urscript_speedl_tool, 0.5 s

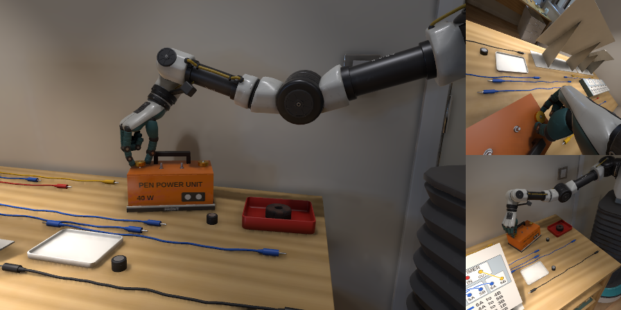R -215 209 802, 0 100 0, -83 0 -56, 11, tips 15 29 125, 15 67 126, 6 43 74, -10 40 66, -22 39 60. Base. Camera 1138, 1 23 97, 100 -3 0

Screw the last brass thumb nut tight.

speedl(in_tool([0.001, -0.001, 0.001, 0.00, 0.00, 1.34]), a=5)
rq_move(255)
set_thumb([0.002, 0.026, -0.009])
set_index([0.005, -0.026, -0.010])
set_middle([0.000, 0.000, -0.009])
set_ring([0.000, -0.001, -0.009])
set_little([0.002, 0.000, -0.007])
set_base([0.000, 0.000, 0.000])
